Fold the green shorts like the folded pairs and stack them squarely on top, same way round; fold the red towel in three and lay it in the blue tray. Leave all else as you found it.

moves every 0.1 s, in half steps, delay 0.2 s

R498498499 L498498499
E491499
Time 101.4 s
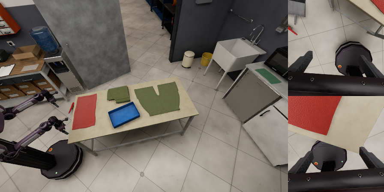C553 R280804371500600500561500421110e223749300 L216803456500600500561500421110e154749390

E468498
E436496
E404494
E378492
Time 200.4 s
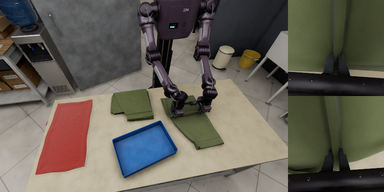C550 R559717383500600499518499402012e519642460 L606717391500600499482501598008e613645481

R499476504496500499500 L501476504496500497500
R499470506496500499495 L501470504496500497500
R497468504496500499495 L501466504496500499500
R500466502494500499495 L499466504494500499500
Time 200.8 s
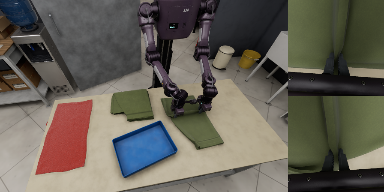C550 R559713383500600497518497402010e519644462 L606714391501600497482503598008e614647483

R500464502494500499500 L500464502494500499500
R500460502494500499500 L502462502494500499500
R499458504492502499500 L502458502492500499500
R499456504492502499500 L500456502492502499500
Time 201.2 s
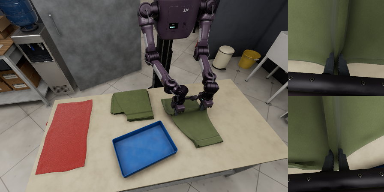C550 R559705383501600492518492402010e518647466 L606705392502600492482508598008e614649487

R499454504492500499500 L499454504492502499500
R500454502492500499500 L500454502492500499500
R500452502490500498500 L500452502492500499500
R500450502490500498500 L500450502490500498500
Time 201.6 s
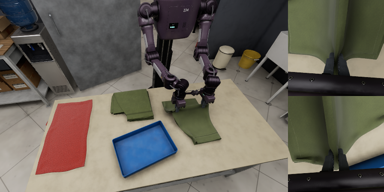C550 R559696383502599487517487402010e518648468 L606696392502599487483514598008e615651489

R499450504490500498500 L500450502490500498500
R499450504492500499500 L502450502490500498500
R499450504490500498500 L502448502490500498500
R499448504490502498500 L499448504490500498500
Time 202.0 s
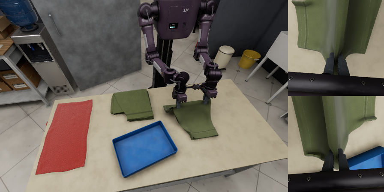C550 R559684383504598479517478404010e519650472 L607684392504598479483522596008e616652491

R499448504490502498500 L499448504490500498500
R499450504490500500500 L499450504490502498500
R497450504490500500500 L500450502490502498500
R499452504490500498500 L500452502490500498500
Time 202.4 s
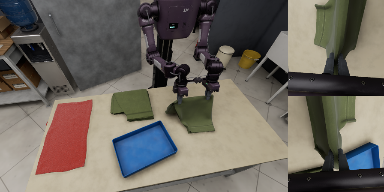C550 R559673383505596471516471406010e521651473 L607673392505596471484529594008e617652492

R499454504490500498500 L500452502490500498500
R499454504490500498500 L499454504490500498500
R499456504490500498500 L499456504490500498500
R499458506492502499500 L499458504490500498500
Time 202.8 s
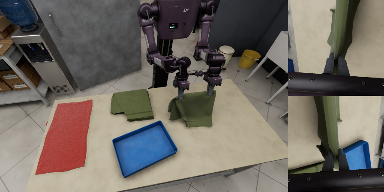C550 R559663384506593464516463408010e522651474 L606663392506593464485536592008e618652492

R499460506492502499500 L500460502490500498500
R499462504492500499500 L500462502492500499500
R499466504492500499500 L500466502492500499500
R497470504492500499500 L499468504492502499500
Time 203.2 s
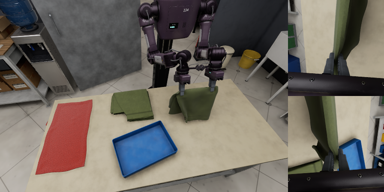C550 R559654384507591458515458411010e523651474 L606654392507591458485542589008e619652491

R497472504494500499500 L499472504494502499500e509496494
R499476504496500499500 L499476504494500499500
R499484504 L502484502
R500494502498500500500 L500494502
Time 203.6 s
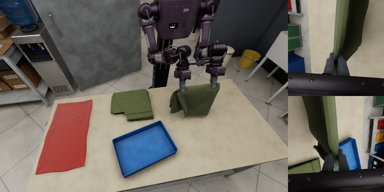C550 R559648385508589454514454412010e524650474 L606648392507588454486547587008e621651490

hold
hold
hold
hold
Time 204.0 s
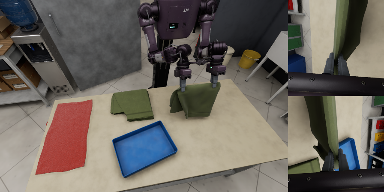C550 R559648384508588454514453413010e524650474 L606648392508588454486547587008e621651490

L499496504
hold
hold
hold
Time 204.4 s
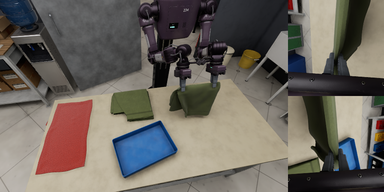C550 R559648385508588454514453413010e524650474 L606648392508588454486547587008e621651490

hold
L500496502
hold
hold
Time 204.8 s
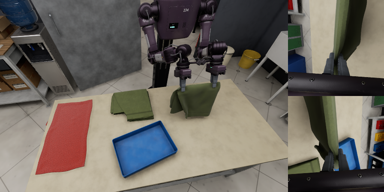C550 R559648385508588454514453413010e524650474 L606648392508588454486547587008e621651490

hold
hold
hold
hold
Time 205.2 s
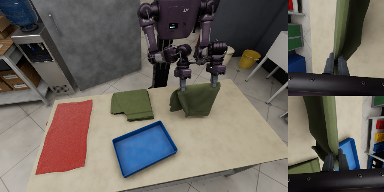C550 R559648385508588454514453413010e524650474 L606648392508588454486547587008e621651490

hold
hold
hold
hold
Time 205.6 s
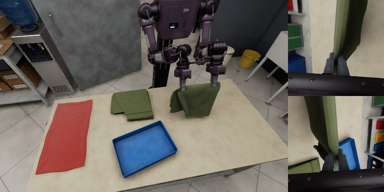C550 R559648385508588454514453413010e524650474 L606648392508588454486547587008e621651490

hold
hold
hold
hold
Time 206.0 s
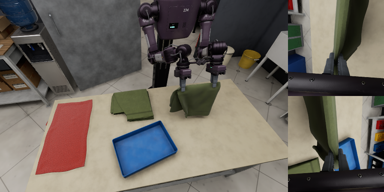C550 R559648385508588454514453413010e524650474 L606648392508588454486547587008e621651490

hold
hold
hold
hold
Re489500494
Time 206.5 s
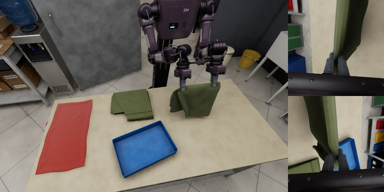C550 R559648385508588454514453413010e524650474 L606648392508588454486547587008e621651490

hold
Re483502495
hold
hold
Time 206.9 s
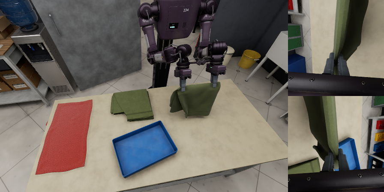C550 R559648385508588454514453413010e521651474 L606648392508588454486547587008e621651490

hold
B500497500
B499491500
B498482500
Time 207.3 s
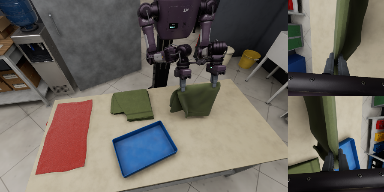C550 R559648385508588454514453413010e521651474 L606648392507588454486547587008e621651490

B497473500
B496465500
B495457500
B495451500
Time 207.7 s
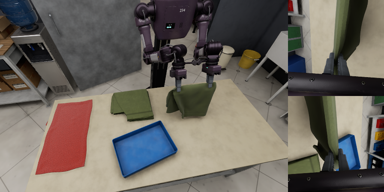C550 R550648384508588454514453413010e513651473 L598648392507588454486547587008e613651490

B494446500
B494443500
B493440500
B493438500
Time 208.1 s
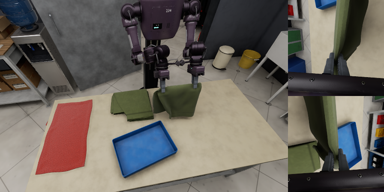C550 R527648382508588454514453413010e492651472 L575648390507588454486547587008e592651488

B493437500
B493438500
B493440500
B494444500
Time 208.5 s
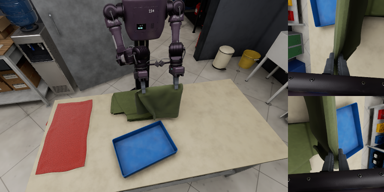C550 R495648381508588454514453413010e457651470 L543648388508588454486547587008e557651486

B495449500
B495455500
B496461500
B497469500
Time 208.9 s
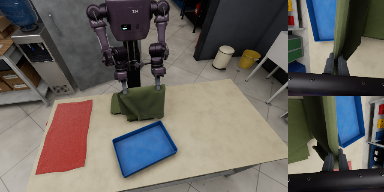C550 R472648379508588454514453413010e434651468 L519648387508588454486547587008e534651485

B498477500
B498486500
hold
hold
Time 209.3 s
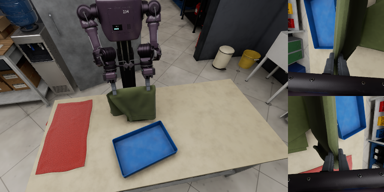C550 R461648378508588454514453413010e423651467 L508648386508588454486547587008e523651484

hold
hold
hold
hold
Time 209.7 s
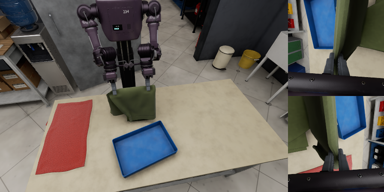C550 R462648378508588454514453413010e423651467 L509648386507588454486547587008e523651484

hold
hold
hold
hold
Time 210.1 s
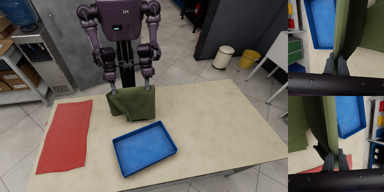C550 R461648378508588454514453413010e423651467 L509648386508588454486547587008e523651484

hold
hold
hold
hold
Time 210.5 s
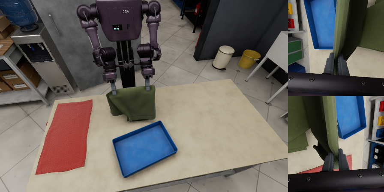C550 R462648378508588454514453413010e423651467 L509648386508588454486547587008e523651484

hold
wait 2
R498502489 L498502489
R498506479 L498508479
R496510477 L496510477
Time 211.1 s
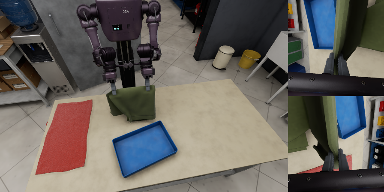C550 R462648378508588454514453413010e423651467 L509648386508588454486547587008e523651484

R495510483 L497510483
R496510489 L498510489
R499510496 L499510496
R499512504 L498512502
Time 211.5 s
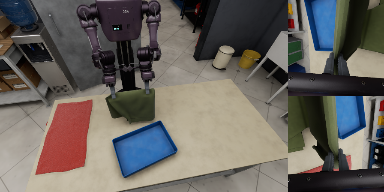C550 R461651373508588454514453413010e422650465 L508651381508588454486547587008e523650481

R499514508 L499514508
R498516512498500500500 L498516514
R497516518 L497516518498500500500
R496516522498500500500 L496516522
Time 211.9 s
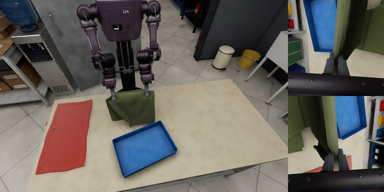C550 R461654373508588454514453413010e419651466 L508654381508588454486547587008e523651484

R496518524 L498518524496500499500
R496522522498500500500 L498520522
R496522520 L496522520498500500500
R496524520498500500500 L497524518498500500500
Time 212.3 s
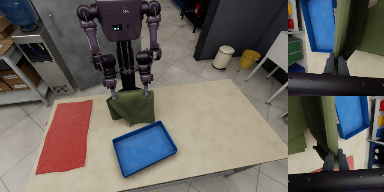C550 R460659377508588452514452414010e416654471 L507659385508587452486549586008e525654489

R496524520496500499500 L497526518
R496526520 L496526520496500499500
R496524520498500500500 L496524522
R496518522496500499500 L498518524496500499500
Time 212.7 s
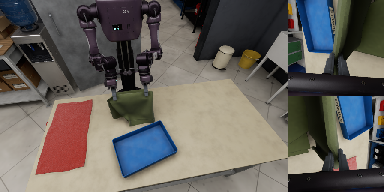C550 R459664381508587451514450414010e411656474 L506664388508587451486549586008e527655493

R496516524496500499500 L498514524496500499500
R495512526496500499500 L495512526496500499500
R495510530496500499500 L495510528496500499500
R494506531496500499500 L495506530496500499500
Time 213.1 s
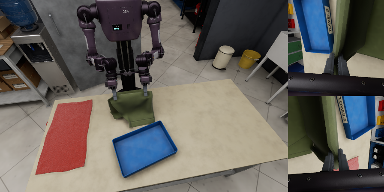C550 R459669386509585449514448416010e403657479 L506669394509585449486552584008e532657501

R494506531496500499500 L494506531496500499500
R494506531496500499500 L496506532494500499500
R495506530496500499500 L494506531
R495508528496500499500 L495508530496500501500
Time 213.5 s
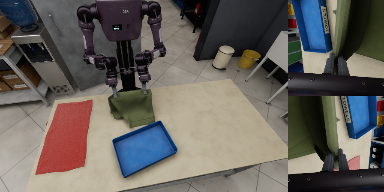C550 R458671392509584446513445417010e397658482 L505671399509584446487554583008e537657505

R495510526494500499500 L495510526494500499500
R496512524494500499500 L498512524494500499500
R496514522494500499500 L498514522494500499500
R498518520494500499500 L496518522494500499500
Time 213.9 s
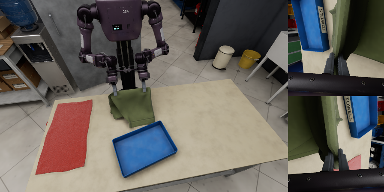C550 R457673397510582443513442419010e388656484 L504673405510582443487558581008e544656510

R497518518494500499500 L497518516494500499500
R496510511 L498510510
L499502506498500500500
hold
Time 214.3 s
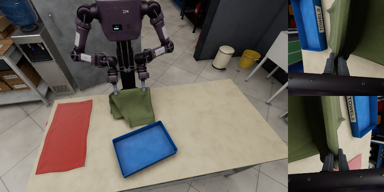C550 R456677402510579439512439422010e375650480 L503677409510579440487561578008e553652512

hold
hold
R500500502
hold
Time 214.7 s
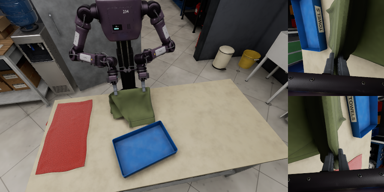C550 R456677402510579439512439422010e374650480 L503677410510579439487562578008e554651512

R500498502
hold
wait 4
Re502504511
Re505508515
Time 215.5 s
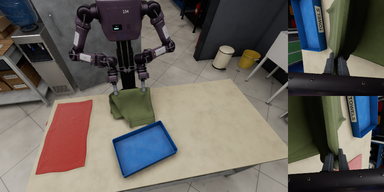C550 R456677402510579439512439422010e374650480 L503677410510579439487561578008e554651512

Re506508511
Re507506507
Re511506506
Re513508504
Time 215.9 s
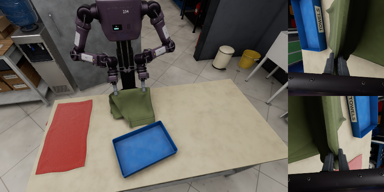C550 R456677402510579440512439422010e376652484 L503677410510579439487562578008e554651512

Re516508503
Re518508501
R500498502498500502500e522510502
R500498502e526512503
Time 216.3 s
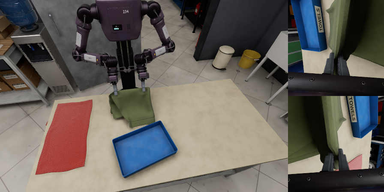C550 R456677402510579440512439422010e378653485 L503677410510579439487561578008e554651512

Re528510503
Re531512506
R499500504e531512508
R498506510498502500500e514508511 L499504508496500499500
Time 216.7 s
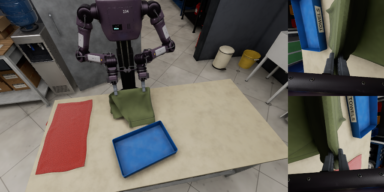C550 R456677402510579439513438422010e385656487 L503677410510579439487561578008e554651512

R498510514496502499500e498504514 L498510514494500499500
R497514518494500501500 L497514518494500499500
R496516522494500499500 L496516522494500499500
R496518524494500499500 L498518524494500499500
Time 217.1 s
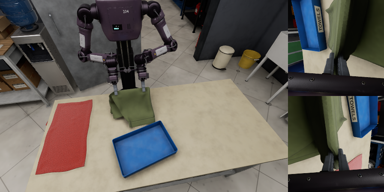C550 R456680404510577437513436424010e385657489 L503680412511577437488564576008e560647510

R498520524494500499500 L497520526494500499500
R497522526492500499500 L495522526492500501500
R495522528492500499500 L495524526492500499500e526466466
R495522528492500499500 L495524528492500499500e517468460
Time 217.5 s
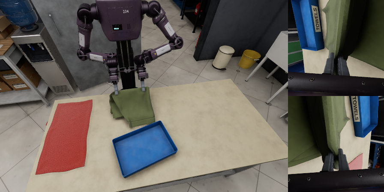C550 R455684409511574434512433427010e383656494 L502684416511574434488567573008e567641507

R497526528492500499500 L492526531492500499500e510468453
R495526530492500499500 L495526530492500499500e501474449
R495526530492500499500 L494528531492500499500
R495526530490500498500 L494526531492500499500
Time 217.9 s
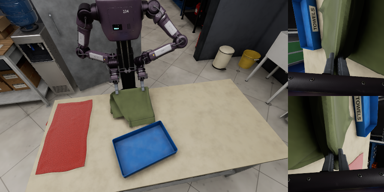C550 R454690415512570429511428431010e378655501 L501690423512569429489572568008e572632494

R495526530492500499500 L497526530492500497500
R495526530492500499500 L495526530492500497500
R495524528492500499500 L495524528492500499500
R495524526494500499500 L497522528492500499500e475526502
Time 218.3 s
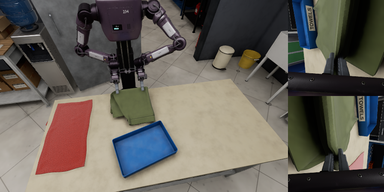C550 R453696421512565425510424436010e375654506 L500696429512565425490576564008e567632486

R496522524494500499500 L495522528492500499500e478534518
R496520524494500499500 L495520526494498499500e481534529
R496518524494500499500 L496518522494498499500e486532534
R496516520494500499500 L496518520494500499500e491530541
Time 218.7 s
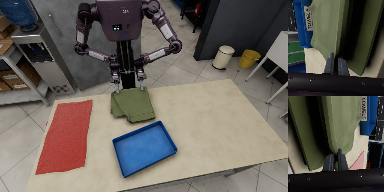C550 R452702427513561422510421440008e374652509 L500702434513561422490579560008e562638489

R497516518494500499500 L497516518494500499500e494528544
R497512516 L497512516e494520535
R498510514496500499500 L498508514496500497500e494514523
R499506508 L499504508e496508511
